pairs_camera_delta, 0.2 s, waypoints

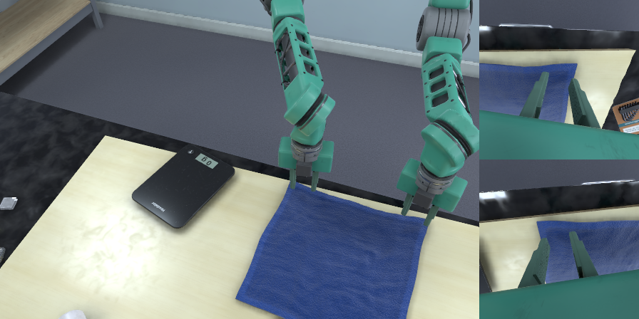R 149 64 959, 7 66 75, 98 11 -19, 36. L 380 124 883, 6 67 74, 81 40 -43, 37. Base. Camera 993, -7 -66 -74

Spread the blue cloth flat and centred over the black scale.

R: position x=+0 y=+1 z=+3 rotation rx=-0.2 ry=+0.0 rz=+0.0 | L: position x=-1 y=+2 z=+2 rotation rx=-0.1 ry=+0.0 rz=+0.0 grip=-1 | base forward=+0 left=+0 turn_left=+0.0
